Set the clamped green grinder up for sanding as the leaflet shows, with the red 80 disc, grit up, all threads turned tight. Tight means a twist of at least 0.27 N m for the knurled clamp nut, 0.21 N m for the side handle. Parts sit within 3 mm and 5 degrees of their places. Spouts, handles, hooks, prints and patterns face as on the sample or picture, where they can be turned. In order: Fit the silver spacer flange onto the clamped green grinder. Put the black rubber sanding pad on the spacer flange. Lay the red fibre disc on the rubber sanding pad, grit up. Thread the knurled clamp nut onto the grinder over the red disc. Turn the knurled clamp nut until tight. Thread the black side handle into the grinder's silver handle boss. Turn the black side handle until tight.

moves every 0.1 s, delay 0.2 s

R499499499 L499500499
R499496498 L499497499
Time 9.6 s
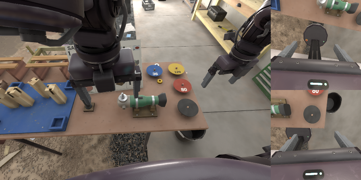C553 R583593331500600500599500517110e613504264 L486566296500600500599500517110e421482250

R499489498e499491501 L499490498e501491501
R499481499e499482502 L499481498e501482501
R499476499e499477502 L499476498e501478500
R499476498e499478501 L499476498e501479499
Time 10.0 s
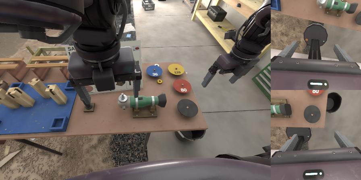C553 R583592331500600500599500517110e612505264 L486565296500600500599500517110e421483249

R500478498e499479501 L499478499e501480500
R500480499e499480502 L499481499e501480502
R499485499e501482504 L499486499e501481504
R499493499e501490504 L499493499e500488504
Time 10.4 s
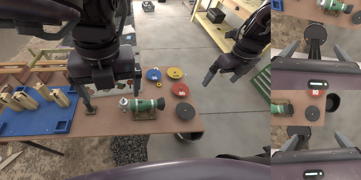C553 R583592331500600500599500517110e612504264 L486564296500600500599500517110e421483249

hold
R499499498 L499500498
hold
hold
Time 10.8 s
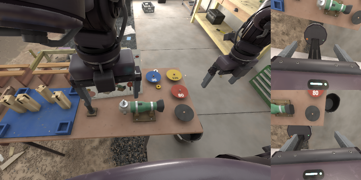C553 R583594331500600500599500517110e613504265 L486566296500600500599500517110e421482250

hold
B500494506
B501484517
B502473529
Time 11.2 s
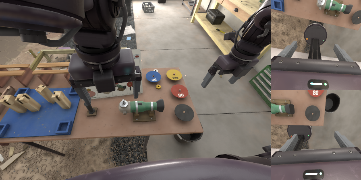C553 R583593331500600500599500517110e613504264 L486566296500600500599500517110e421482250

B503464538
B504456546
B505451552
B505449554
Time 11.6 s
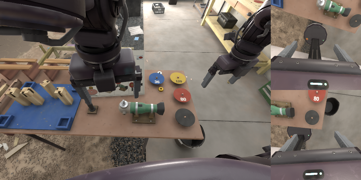C553 R583593331500600500599500517110e612504262 L487566296500600500599500517110e420482251

B505450554
B505452551
B505457546
B504464539
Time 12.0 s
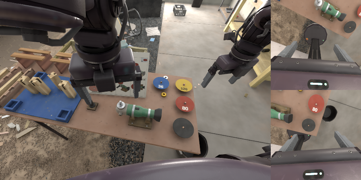C553 R583593331500600500599500517110e610504262 L486566296499600500599501517110e418482251

B502474529
B501484518
hold
hold
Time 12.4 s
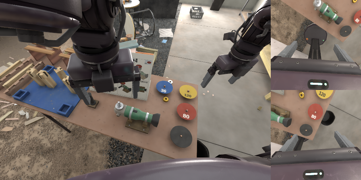C553 R582594331500600499599501517110e610503263 L485566295499600500599501517110e418482249

hold
hold
hold
hold
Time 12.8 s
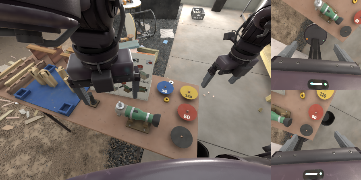C553 R583593331500600500598500517110e613503265 L486566296500600500599500517110e421482250

hold
hold
hold
R506507494501501500460 L498500498500477500500
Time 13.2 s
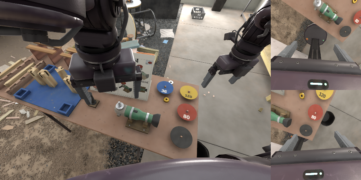C553 R583593331500600500599500517110e612504264 L486566296499600500599501517110e421482250

R517518489501502500460 L499500499500454500500e494510522
R526527485502503500460 L501499499500446500500
R531533484502503499460 L501499499500446500500
R532535482503503499460e511515483 L500500498501446500500
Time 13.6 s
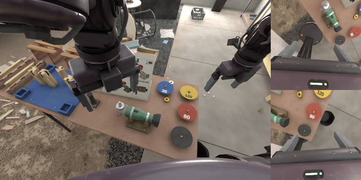C553 R588599328500600501599500515100e616507262 L487566296500600500582500558110e420484254

R532536482503504499500e507508483 L498500498501446500500
R531537482503504499500e504505487 L497499498500446500500e500504508
R531538484503505498500 L498499498500446500500
R531540486504505499500 L499500499500446500500e501505509
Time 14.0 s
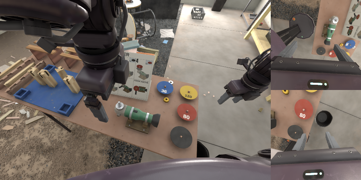C553 R602615322500600505600499510053e621513254 L486566296500600500513500599110e417488260

R531541489504505499500 L500500499500446500500
R530542492504506499500 L500500499500446500500e501501502
R527543495505507499500 L499500499500446500500e503496495
R523544502506508498500 L498499498501446500500
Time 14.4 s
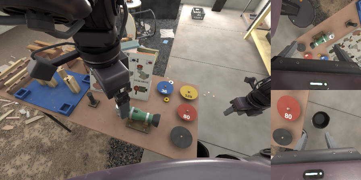C553 R616633317502599510600498502053e623516251 L486566296500600500436500577110e416490264

R517544510506509498500 L498499497501446500500e501500502
R506541523506509498500 L498500499500446500500e503499500
R495535534507509498500 L499500499500446500500e503500502
R484524541507509498500 L499500499500446500500e503499500
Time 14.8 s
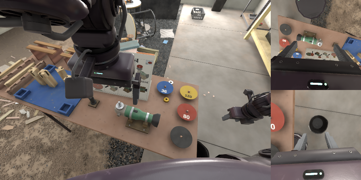C553 R625651319505598517600496491053e627527256 L486566296500600500401500515110e416490263

R476514544506508499500 L498501500500449500460
R471505545505507499500 L493505503500464500460
R469501544504506499500 L487510509500480500460e496505505
R468498544504505499500 L481516516500486500500e496501499
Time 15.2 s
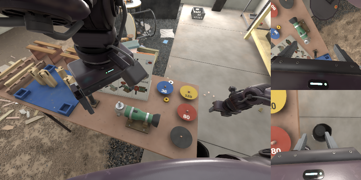C553 R618664338510596526597496476053e629548263 L486567296500600500425500434110e416490263

R468496542504505499500 L478520520500485500500e495503501
R467494541504505499500 L477521521501483500460e493508507
R466492541503504499500 L476522522501482500469e492511510
R466491540503503499500 L476523522500481500500
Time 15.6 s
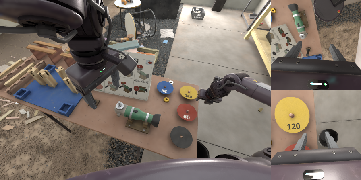C553 R605663357514594530595496468053e625567271 L478574304500600499444499417076e413492264

R466490539503503499500 L476523522500481500500
R466489539502504499500 L476522522501482500500
R465488538502504500500 L476521522501482500500
R465488538503503500500 L476521522501482500500
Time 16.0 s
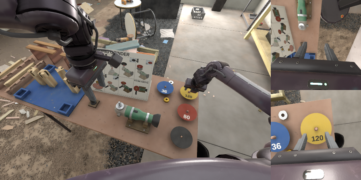C553 R590660375517593533593496463053e614580284 L468585314500600499469499405052e409497268

R466489538503503499500 L476522521500482500500
R466495537503504499500 L476522522500482500500
R468505535504506499500 L476522522501482500500
R479522525506507499500e468504517 L476523522501482500500
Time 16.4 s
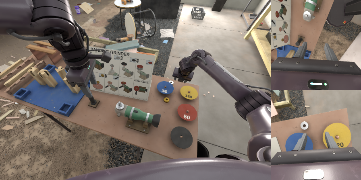C553 R575655393519592535591498458053e598584299 L458595324500600499497499400052e406504272

R492534513507507498500e478508507 L476522522500482500500
R501533506505505499500 L477521521500482500500
R504524504503503500500 L478522521501482500500
R505512501 L477522522501482500500
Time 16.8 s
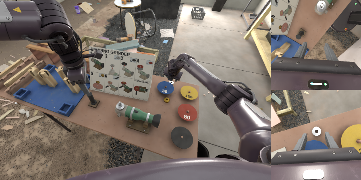C553 R568664402524589539586499450053e585586306 L449604333500600499521499402052e404511276

R502503499 L476522522500482500500
L477522522501482500500
L477522522501482500500
L478521521500483500500
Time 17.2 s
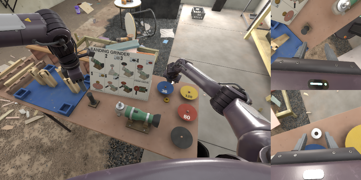C553 R569671404525588540585500447053e582588306 L437615345501600499550499414052e403518281

R500499498 L480519519500484500500
L484514515501488500500
L488510510501491501500
L494505504
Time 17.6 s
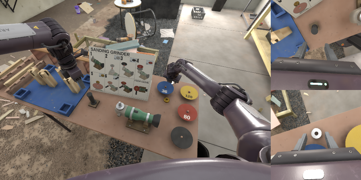C553 R569671404525588540585500447053e582588306 L429623353501600499569499428052e405526286

hold
hold
hold
hold
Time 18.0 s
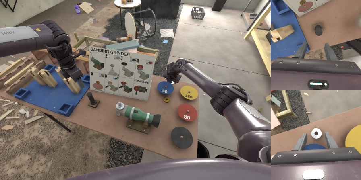C553 R569671404525588540585500447053e582588306 L425626356500600500574500433052e406529288

R499498498 L499499498
R499498497
L500499497
hold
L500499498
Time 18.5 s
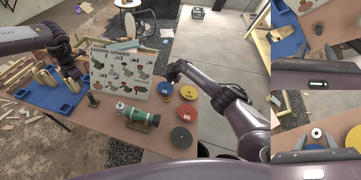C553 R568671403525588540585500447053e583588306 L425626356500600500574500433052e406529288

hold
R500501500
R501506502
R502509503
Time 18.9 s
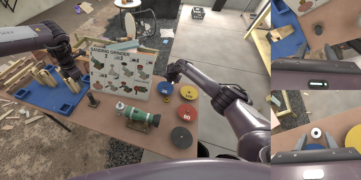C553 R569671403525588540585500447053e583588306 L425626356500600500574500433052e406529288

R503510503
R503509503
R503508502
R502505501
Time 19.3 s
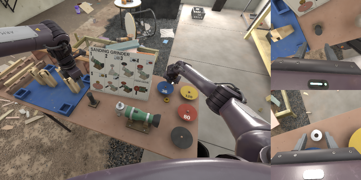C553 R570676405525588540585500447053e579589307 L425626356500600500574500433052e406529288

hold
R500499498
R500499498500500500460
R500499498500500500460
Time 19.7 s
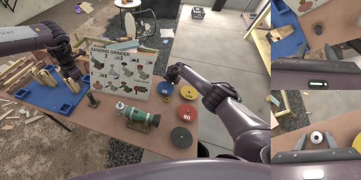C553 R570678407525588540585500447053e576589308 L425626356500600500574500433052e406529287

R500498498500500500460
R500498497500500500460
R499498497500500500462
hold
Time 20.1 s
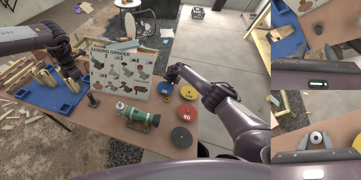C553 R571678407525588540585500447037e575589308 L425626356500600500574500433052e406529288

hold
R500498498
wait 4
R500497497
hold
hold
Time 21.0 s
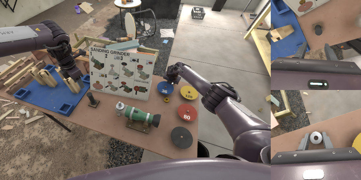C553 R571678407525588540585500447037e575589308 L425626356500600500574500433052e406529287

R500498497
hold
hold
R500485498500499500500
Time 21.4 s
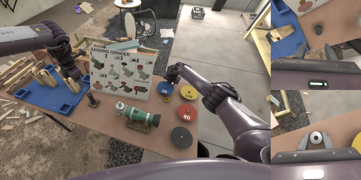C553 R571678406525588540585500447037e576589308 L425626356500600500574500433052e406529288

R499471498500496500500
R497461497500491500500
R494457495500485500500e525486497
R490458493500482500500
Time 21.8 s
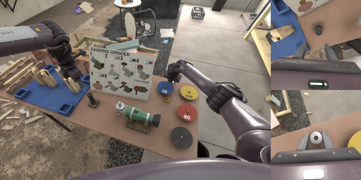C553 R571672406524588541586500450037e580587307 L425626356500600500574500433052e406529287

R485463489500481500500
R479469485500481500500
R475473482500482500500
R470478478499482500500
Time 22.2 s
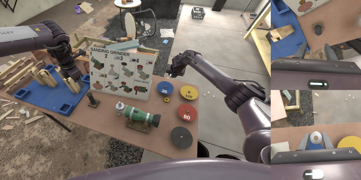C553 R567657404515588545595500470037e593582304 L425626356500600500574500433052e405529288

R465483475499481500500
R461487472500481500500
R459490469500481500500e504498498
R458491468500481500500
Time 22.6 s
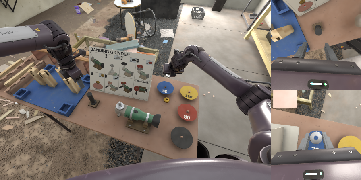C553 R553645395500588547600499501037e599580301 L425626356500600500574500433052e405529288

R459491468500481500500
R459492468499482500500
R458492468499482500500
R458492468500481501500
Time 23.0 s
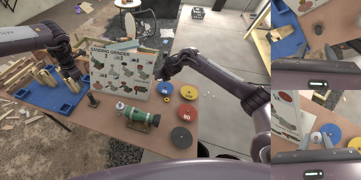C553 R538642383488588546596499527037e601580299 L425626356500600500574500433052e406529288

R458492467500481501500
R458491467500481500500
R459490467500481500500
R459491468500482500500e484499512
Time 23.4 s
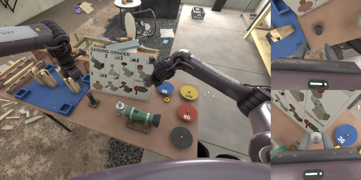C553 R517638367474588539583500556037e599582300 L425626356500600500574500433052e406529288

R459492467500482500500e481499513
R459491467500481500500e478503512
R460491467499481500500e477498514
R462492469500482500500e478493515
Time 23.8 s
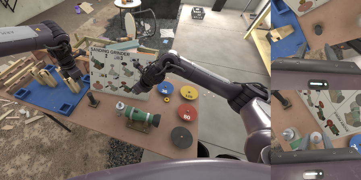C553 R499634353464588531564499577037e592582304 L425626356500600500574500433052e406529288

R465495470500484500500e478495513
R474502477500488500500
R484507486500492500500
R494506493
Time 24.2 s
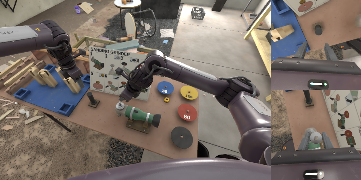C553 R482632339458588520541499591037e583581310 L425626356500600500574500433052e406529288

hold
R501499499
hold
hold
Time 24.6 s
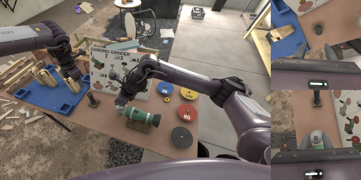C553 R478634336456588516534499594037e580582310 L425626356500600500574500433052e406529288

hold
R501500500
R501500501
R501500500
hold
